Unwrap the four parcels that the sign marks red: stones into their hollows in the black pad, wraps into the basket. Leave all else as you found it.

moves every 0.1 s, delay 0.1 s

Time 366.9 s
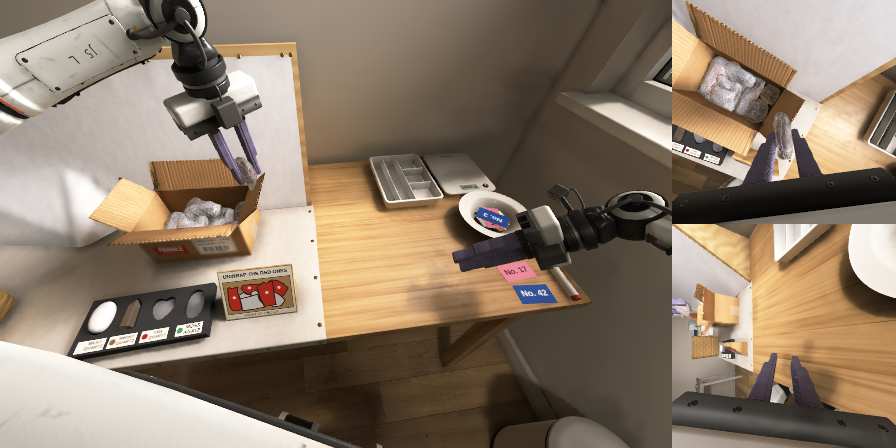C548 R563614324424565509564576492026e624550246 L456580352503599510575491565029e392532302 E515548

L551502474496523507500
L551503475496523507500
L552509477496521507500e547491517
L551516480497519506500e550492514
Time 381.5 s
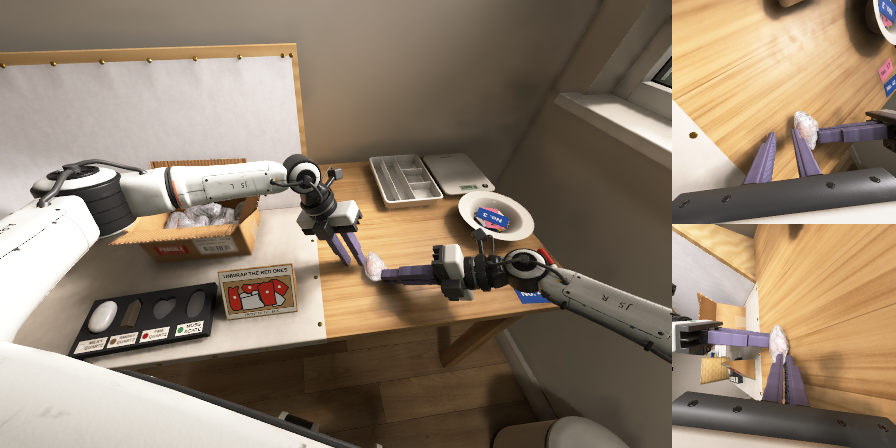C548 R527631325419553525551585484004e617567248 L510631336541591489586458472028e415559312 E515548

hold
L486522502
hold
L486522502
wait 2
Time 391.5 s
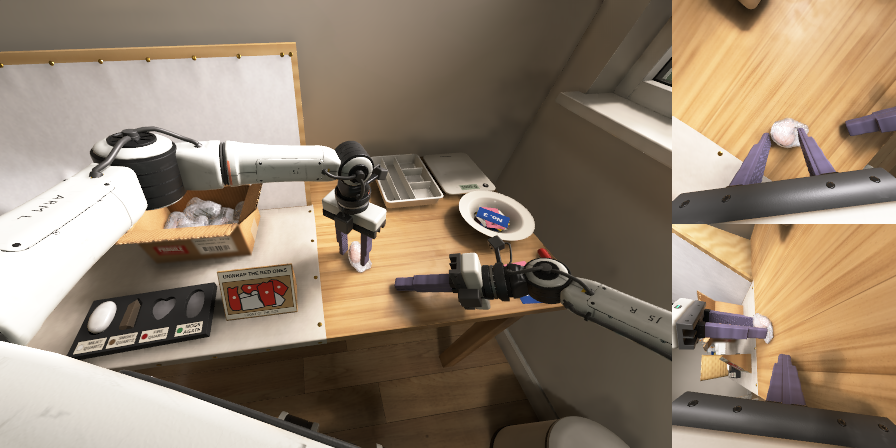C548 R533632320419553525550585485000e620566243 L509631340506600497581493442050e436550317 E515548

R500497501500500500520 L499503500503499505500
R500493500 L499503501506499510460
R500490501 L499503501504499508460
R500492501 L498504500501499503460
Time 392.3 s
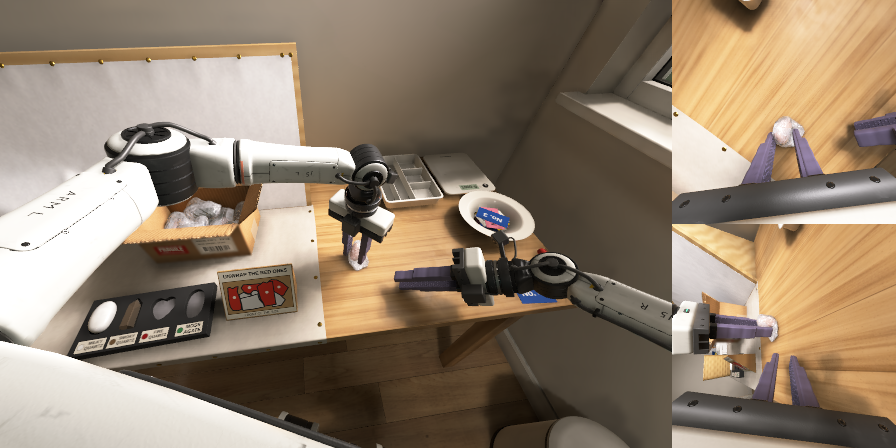C548 R533628321419553525550585485020e621564243 L509631340498600502582503443031e440549317 E515548

L498505501500499501490
L498505501500499501490
hold
hold
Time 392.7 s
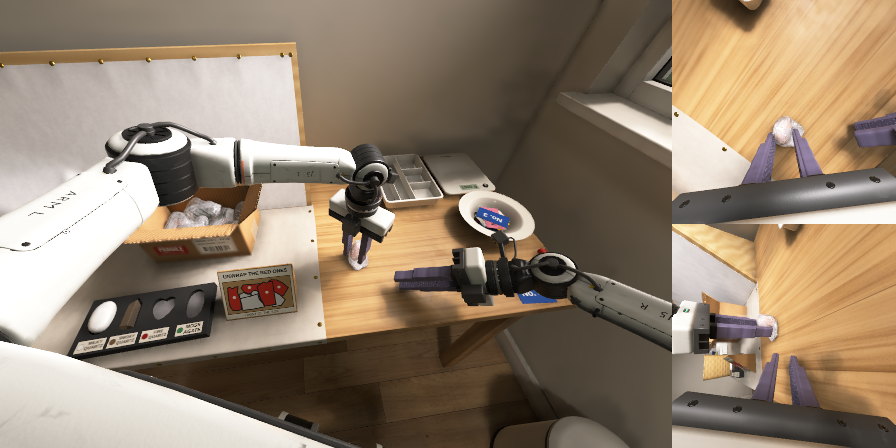C548 R533628321419553525550585485020e621564243 L509631340497600502582503443030e441549317 E515548

hold
hold
R500498502500501500500 L498501500
R500494503 L498496500499500500500
R501491504500502500500 L501494498497499497500
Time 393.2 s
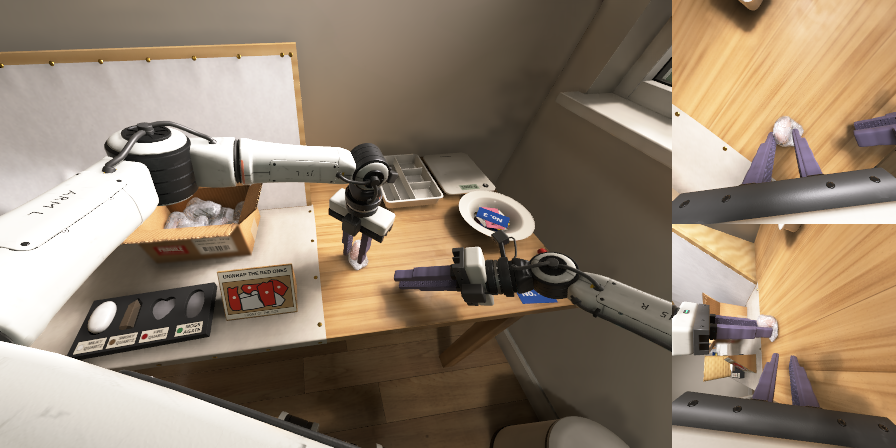C548 R533627321419553526550585484020e621564243 L509630339497600502582504443030e441548317 E515548

R501490505499503500500 L504494496495498492500
R501490506500503500500 L505496495493498488500
R501490505500503500500 L506498495492498486490
R501491504 L507499495491497486500
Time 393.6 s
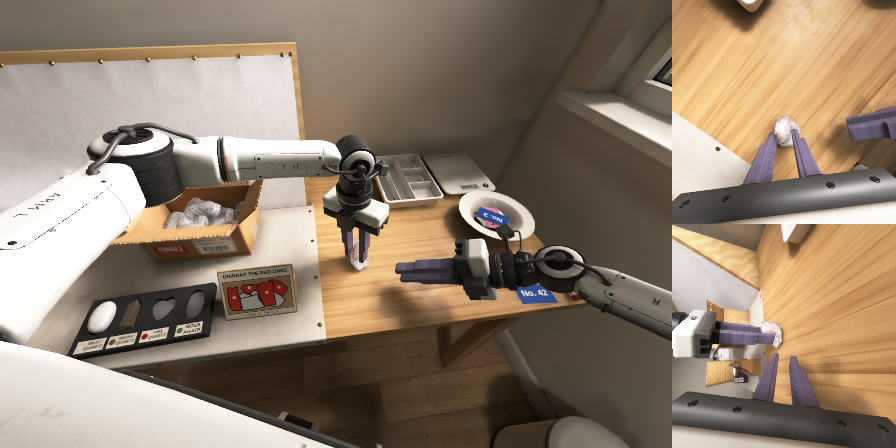C548 R533623323420553528550585482020e622561243 L511628338510599494583488445028e435549317 E515548

R501492504500502499500 L507499495491497485500
L506499495491497485500
L506499494491497485500
L507499495491497486500
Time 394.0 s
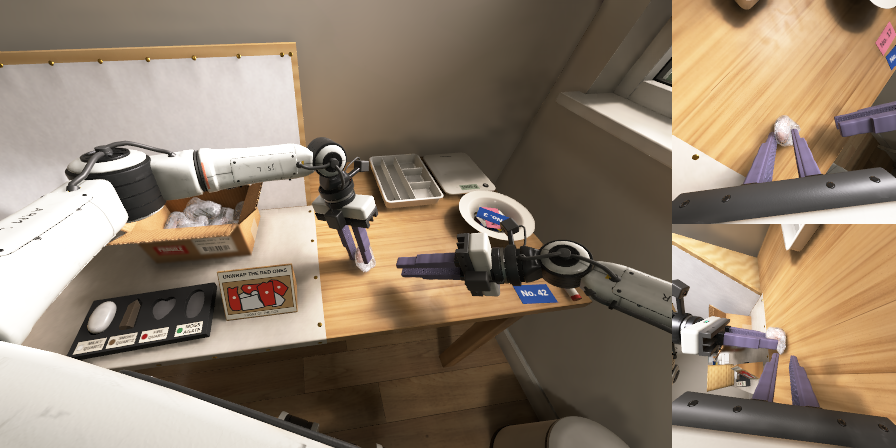C548 R534620324421554530550584480020e623559243 L514628335532593482580463452028e426555315 E515548

L506499495492497486500
L506498495492497485500
L506498495491498485500
L505498496492498487500
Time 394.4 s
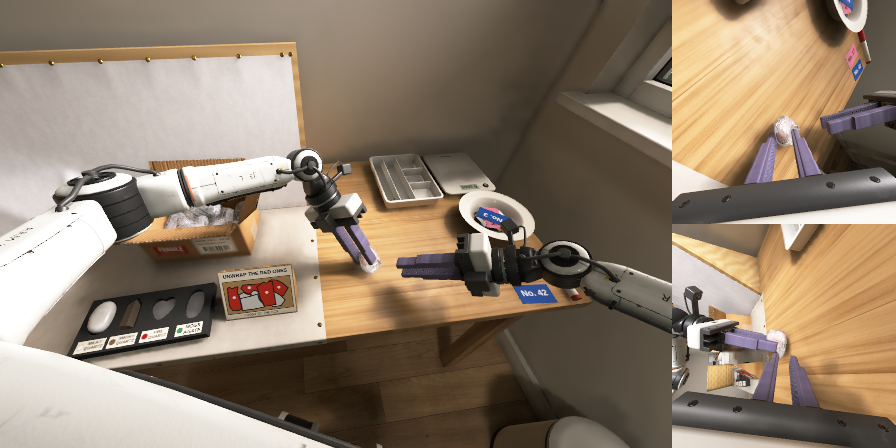C548 R534620324421554530550584481020e623559243 L517627333553580472571440462028e420562311 E515548

L504498497494498490500
L502499498497499494500
hold
hold
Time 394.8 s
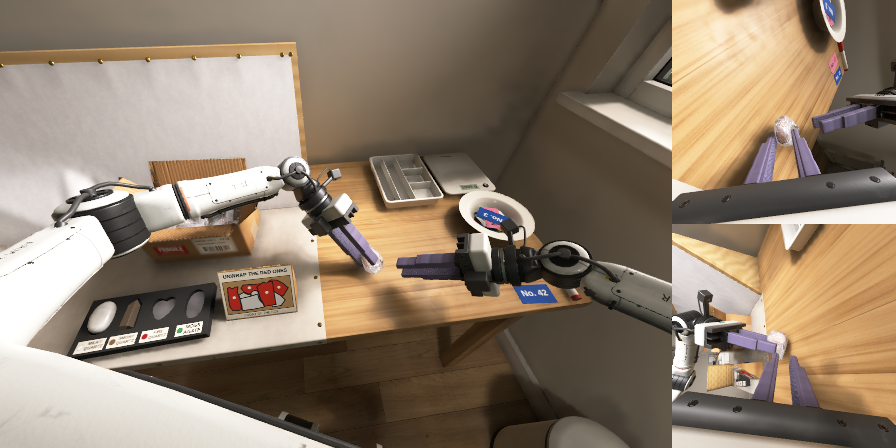C548 R534620324421554530550584481020e623559243 L518627332563571468563429468028e417567308 E515548

hold
hold
hold
L501500499
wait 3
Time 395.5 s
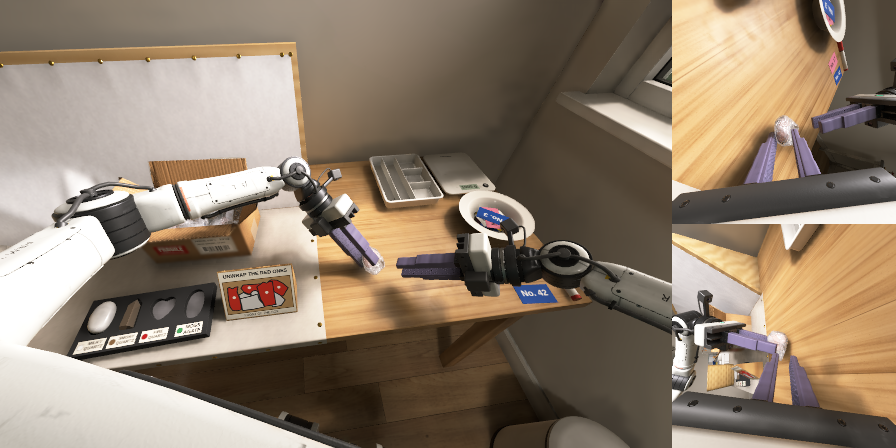C548 R534620324421554530550584481020e623559243 L518627332563571468563430468028e417567308 E515548

R498502503498496501494
R495504506496492502500
R493505508494489503500
R492506509493488503500
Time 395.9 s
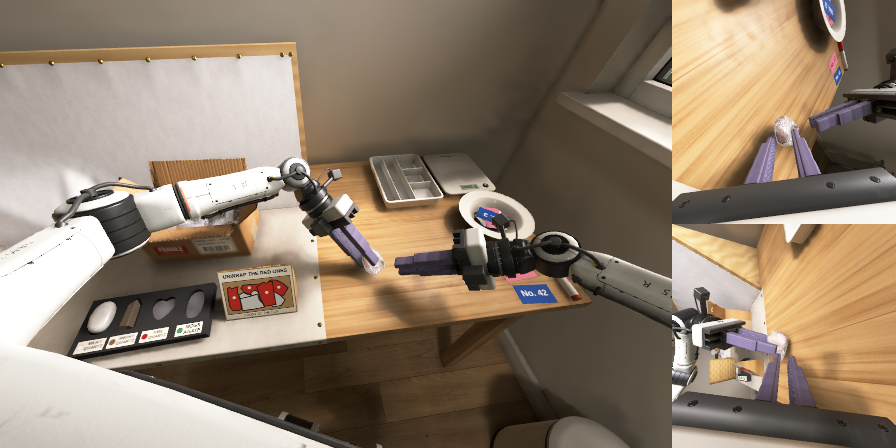C548 R532621326418553521550585481014e621561247 L518627332563571468563430468028e417567308 E515548

R492506509493488502500
R492506509493488502500
R492506508494490502500
R492506505496493501500
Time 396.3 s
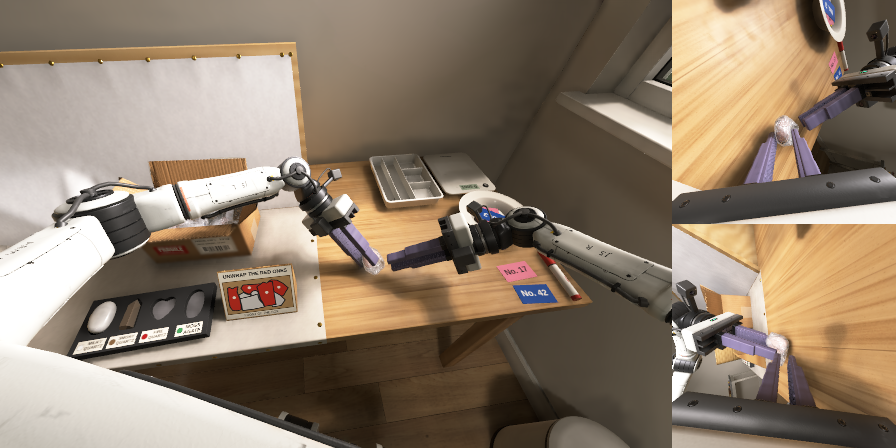C548 R529624330414550500549585481014e609565260 L518627332563571468563430468028e417567308 E515548

R493505502
R493506501
R494507500500500500500
R495506499500500500486
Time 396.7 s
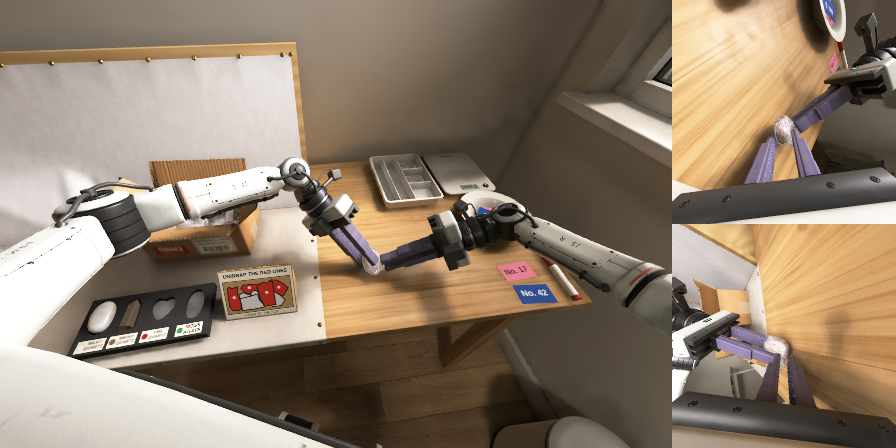C548 R525626331413550495550585481014e602566266 L518627332563571468563430468028e417567308 E515548

hold
R497502499
hold
hold
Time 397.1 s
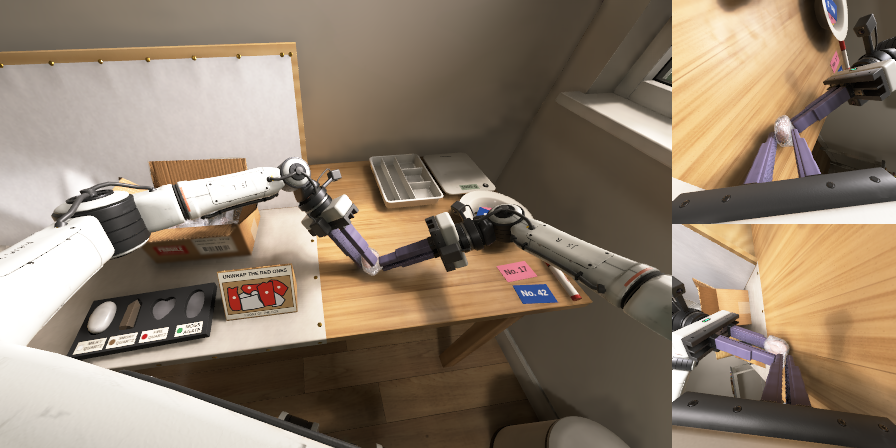C548 R525627331413550495550585481005e601567266 L518627332562572468564430468028e417567308 E515548

hold
hold
R499501500
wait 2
R499502500 L502499500500500499510
R499504500 L502501500500500499508
hold
